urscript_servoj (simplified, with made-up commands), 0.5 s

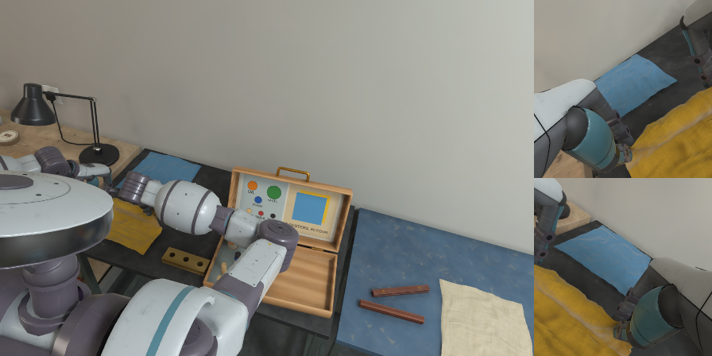R joints 80 13 -83 103 29 -87 83, 634 196 97, -1 8 -100, 100 7 0, 0, tips 20 46 154, 30 63 155, 6 63 154. L joints 49 72 -45 111 60 -49 28, 648 382 96, -1 -9 -100, -98 20 -1, 0, tips 19 -46 154, 30 -61 155, 6 -62 154. Torso joints 526. Base. Camera -163 -361 1096, 73 13 -67, 25 -97 8
right: servoj([1.4012, 0.2352, -1.4492, 1.8039, 0.5133, -1.5205, 1.4528])
right: rq_move(255)
right: set_thumb([0.020, 0.046, 0.154])
right: set_index([0.030, 0.063, 0.155])
right: set_middle([0.006, 0.063, 0.154])
left: servoj([0.8529, 1.2546, -0.7772, 1.9380, 1.0534, -0.8620, 0.4840])
left: rq_move(255)
left: set_thumb([0.019, -0.046, 0.154])
left: set_index([0.030, -0.061, 0.155])
left: set_middle([0.006, -0.062, 0.154])
set_torso([0.526])
set_base([0.000, 0.000, 0.0000])

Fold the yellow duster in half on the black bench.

right: servoj([1.3895, 0.1905, -1.4903, 1.5853, 0.4888, -1.3975, 1.3677])
right: set_thumb([0.025, 0.078, 0.141])
right: set_index([0.028, 0.041, 0.145])
right: set_middle([0.007, 0.054, 0.149])
left: servoj([0.9186, 1.0831, -0.8491, 1.7537, 0.9283, -0.8819, 0.4225])
left: set_thumb([0.025, -0.078, 0.140])
left: set_index([0.029, -0.042, 0.146])
left: set_middle([0.007, -0.052, 0.149])
set_base([0.000, 0.000, 0.0003])
